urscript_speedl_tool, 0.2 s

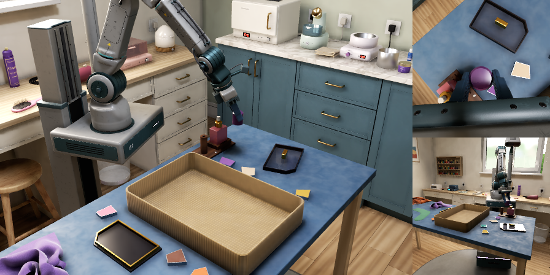R 104 616 1352, 41 91 9, 23 0 -97, 37. Base. Camera 783, 0 46 89, 100 1 0

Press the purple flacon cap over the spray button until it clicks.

speedl(in_tool([-0.130, -0.180, -0.068, 0.07, 0.00, -0.21]), a=5)
rq_move(192)
set_base([0.000, 0.000, 0.00])
